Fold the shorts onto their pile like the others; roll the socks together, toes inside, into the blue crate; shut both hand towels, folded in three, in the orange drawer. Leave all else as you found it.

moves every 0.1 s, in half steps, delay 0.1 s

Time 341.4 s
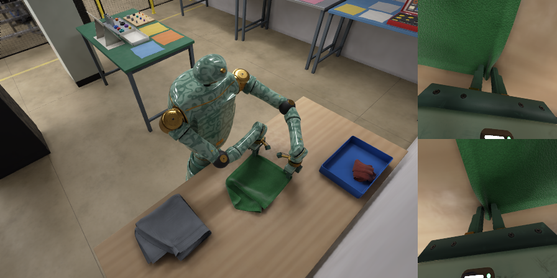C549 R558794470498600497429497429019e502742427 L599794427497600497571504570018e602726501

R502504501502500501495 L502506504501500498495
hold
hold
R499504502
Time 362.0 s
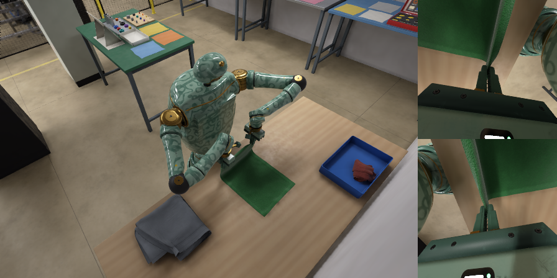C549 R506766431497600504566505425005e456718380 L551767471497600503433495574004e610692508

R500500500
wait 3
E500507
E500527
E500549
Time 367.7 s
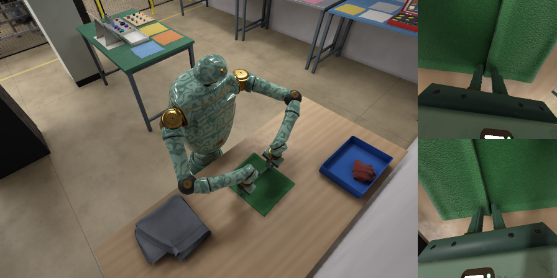C549 R529792404492599509566512425020e463735388 L574791444493599509434488575020e606711500

R522498477489500491500 L522500477489500491500
R521496476492500493505 L521496476491500492505
R523494473494500495500 L523492473494500495500
R529488469495500496511 L527488468495500496507
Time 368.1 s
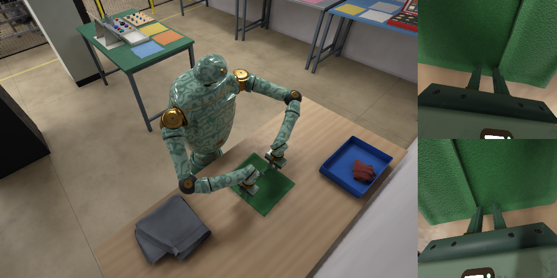C549 R534791399498600502566502425025e463735389 L579791438499600501434498575025e606711500

R534480463 L533480462
R538472459498500499507 L536472457498500499507
R539468454 L538468453
R539470454 L538470453500500500503
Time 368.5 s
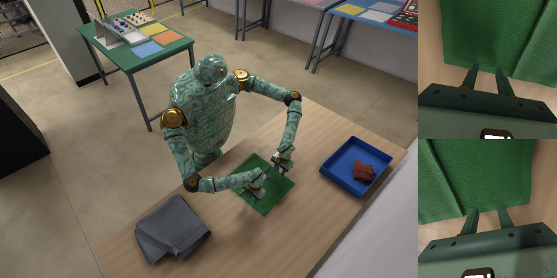C549 R542787390500600500566500425040e469732389 L586787430500600500434500575039e605709497

R536480457 L536482457e484492470
R533490462 L533494462
R530502468 L529504467
R529508469498500499503 L526510470
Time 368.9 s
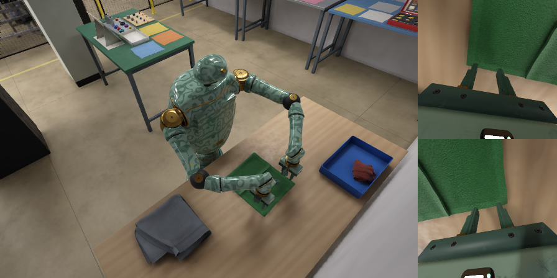C549 R549784381500600500566501425040e477728391 L594784420500600500434500575042e601708490

R523512473 L523514473
R518516479 L517516477
R513516485 L511514484
R508510491 L508510491
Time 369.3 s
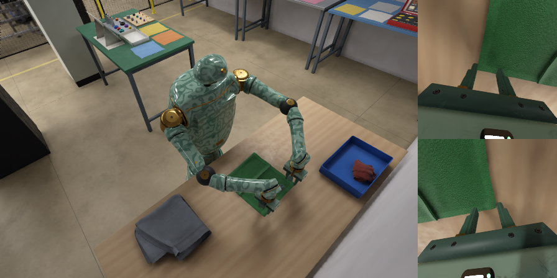C549 R554787376500600500566500425043e484727394 L598787415500600500434500575042e597712485

R504504495 L505506497
hold
hold
hold
R499504502 L500502500
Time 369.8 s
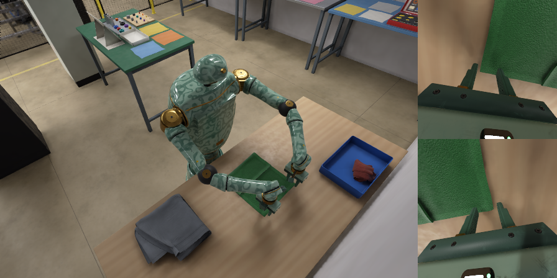C549 R555788375500600500566500425043e486727396 L599788414500600500434500575042e595713484

R500508500502500501500 L500506500502500501500
R501512498 L500510500
R501514498502500501500 L503512500502500501500
R501516498502500501500 L503514500502500501500
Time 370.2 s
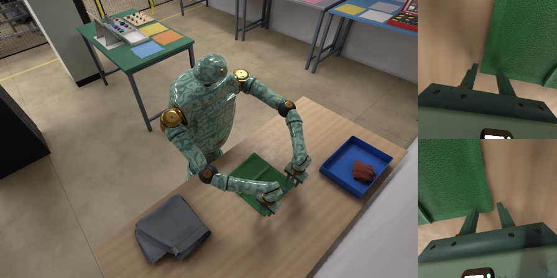C549 R555790375499600501566501425043e487728397 L599790414499600501434499575042e594714483

R501514498503500503500 L500514500503500503500
R500512500 L500514500
R500510500 L500510500
R499508502 L499508502
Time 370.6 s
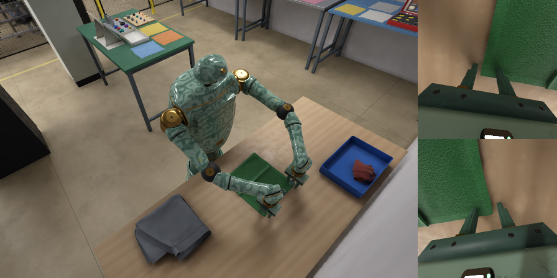C549 R555793374498600503566503425043e490728399 L600793414498600502434497575042e592716481

R499506502 L499506502
hold
R500504500 L499506502
hold
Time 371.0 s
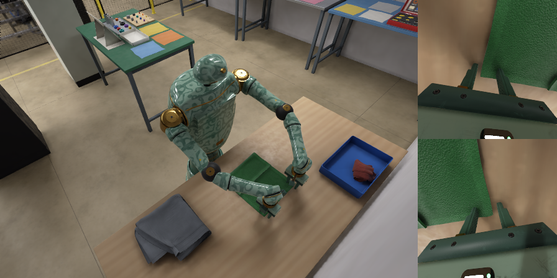C549 R555794374498600502566503425042e490728399 L600794414498600502434497575042e591717481

hold
R499504502498500499495 L499506502500500500495
R497502503498500499490 L497506503500500500491
R497502503500500500500
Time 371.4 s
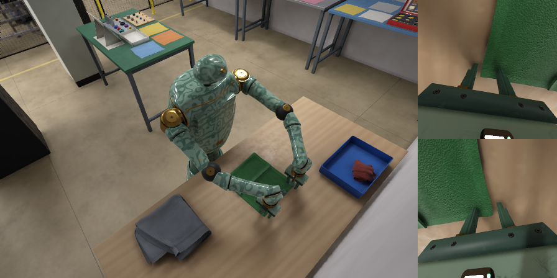C549 R555794374498600502566503425038e490728399 L600794414498600502434497575038e591717481

R499504502500500500495 L499506502498500499494
L497506503
R499504502500500500495 L497506503500500500496
R497504503
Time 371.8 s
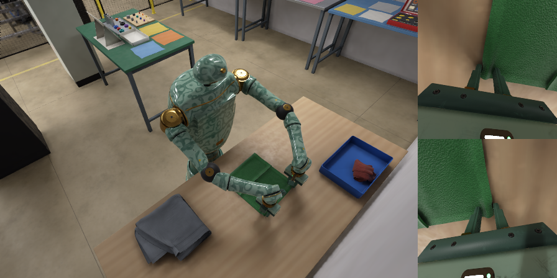C549 R555794375498600502566503425027e490729399 L599794414498600502434497575027e592717482

R496504502500500500496 L497506503500500500496
R496504502
R496504502500500500495 L499506504501500498495
L498506506
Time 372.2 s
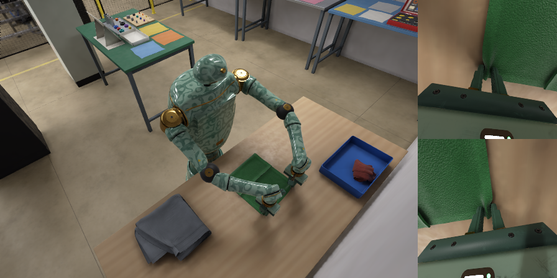C549 R555794375498600502566503425018e489729398 L599794414498600502434497575018e592717482

R499504502500500500497 L497506503500500500496
R497504503 L497506503
R497504503500500500497 L497506503500500500497
R497504503 L496506505
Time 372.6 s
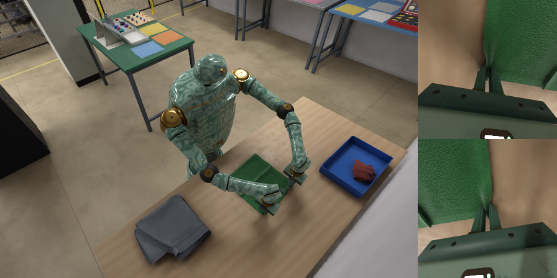C549 R554794376498600502566503425010e488729398 L599794415498600502434497575009e593717482

R497504503
R496504505 L498506506
hold
R496504502 L496506505500500500490
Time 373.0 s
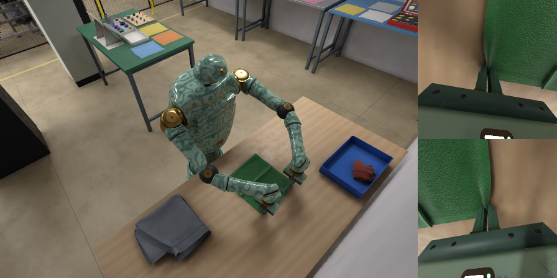C549 R554794376498600502566503425006e487730398 L598794415498600502434497575005e593717483

hold
hold
L500506503
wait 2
R496494502 L499496504
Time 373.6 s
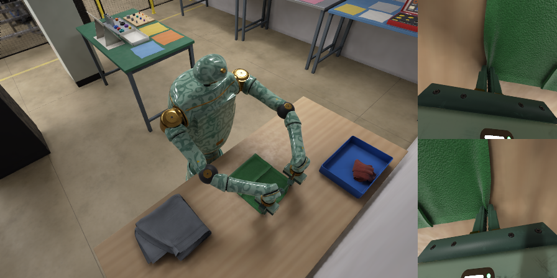C549 R554794376498600503566503425006e487730398 L598794415498600502434497575004e594717483

R495482503498500499500 L496484507500500497500
R493466508497500497500 L492468509497500497500
R490452512497500497500 L490454512497500497500e526464519
R484444518495500496500 L487444518495500496500e529456525
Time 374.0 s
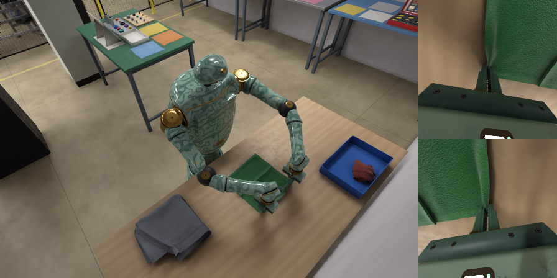C549 R553791377499600501566502425006e484730395 L597790416499600501434499575004e596714485

R480440523494500495500 L482440521495500496500e529454530
R477438527494500495500 L477438527494500495500
R470440532494500495500 L471440533494500495500
R466448537494500495500 L467446538492500493500
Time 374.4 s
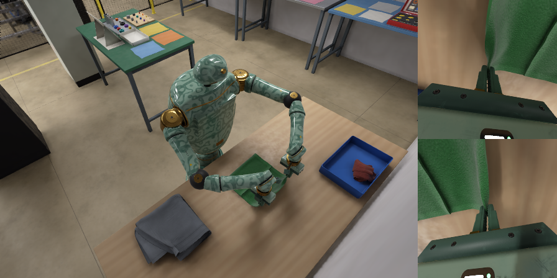C549 R549778382503600497566496425006e476727389 L594778421503600497434504575004e603704492

R465458541494500495500 L465458541492500493500
R462470544492500493500 L461470543492500493500
R460480547494500492500 L458478546492500493500
R454486550494500492500 L456484549491500492500
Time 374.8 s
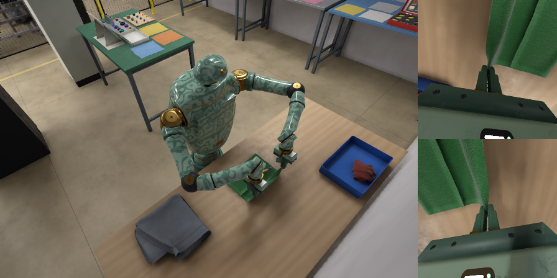C549 R542769390508599491566488426006e467724384 L586769429508599491434512575004e607697500

R452492553492500493500 L454490550491500492500
R456500552492500493500 L457498550492500493500
R458508549492500493500 L458508549492500493500
R460522547494500495500e475522505 L458522546492500493500
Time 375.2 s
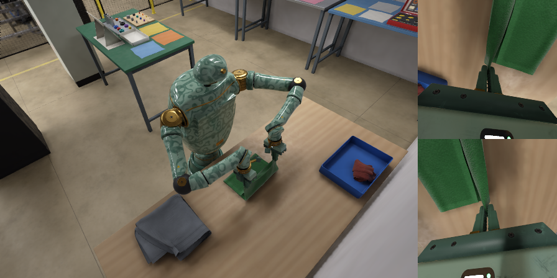C549 R532767401514598485565479427006e459723382 L577767440513598485435520573004e610694506

R459536544494500495500 L459534544492500493500
R461544543494500495500 L461542543494500495500
R464546543494500495500 L463546540494500495500
R467546538492500493500 L467546538491500492500
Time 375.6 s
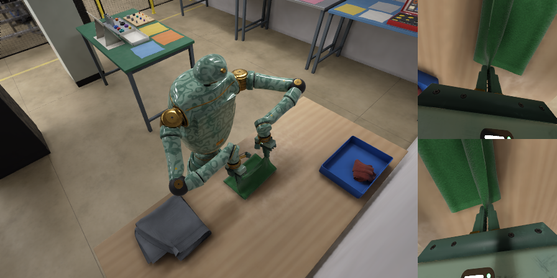C549 R524774410518596480564473428006e454729383 L568774450518596480436527572004e610698507

R470546535492500491500 L469546536489500491500
R474544530492500491500 L471544531491500492500
R478540526492500493500 L478540523492500493500
R484532518494500495500 L486532517494500495500
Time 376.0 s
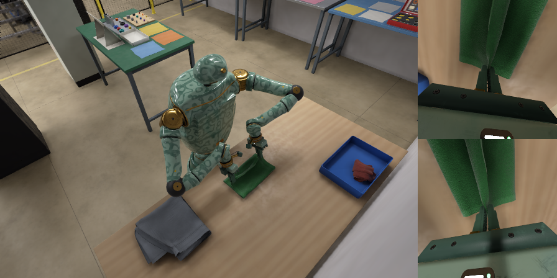C549 R518784418524594474562465430006e449737387 L562784457523594474438535570004e609707504

R490522515 L490522512495500496500
R493512508498500499500 L493510508
hold
hold
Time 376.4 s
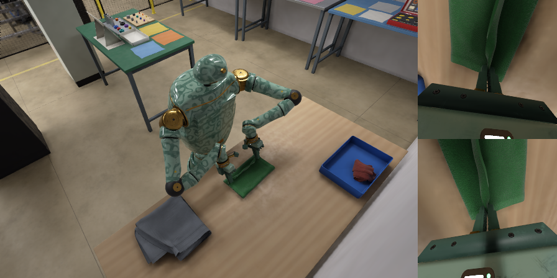C549 R515789421526592471561461431006e447741390 L559789460526592471439539569004e607712503

hold
hold
hold
L503500500
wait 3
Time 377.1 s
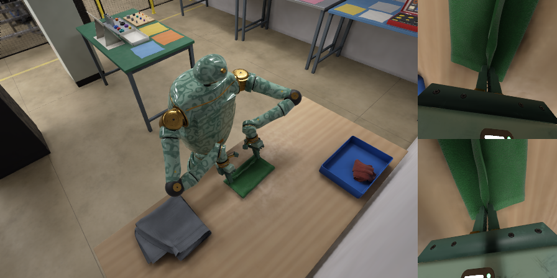C549 R515789421526592471561461431006e447741390 L560789460526592471439539569004e607712503

R497500503498500499500 L497500503498500499500
R496500505 L496502505
R495502506498500499500 L495502506497500497500
R495502506 L493500505
R495502506498500499500 L493502505
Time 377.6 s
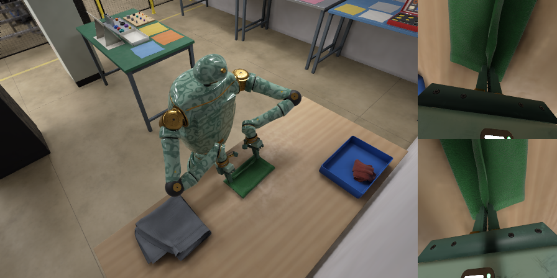C549 R514789421526592471561461431006e446742390 L559789461526592470439540569004e607713503

R496500505 L495502506
R497500503498500499500 L496500505498500499500
hold
hold
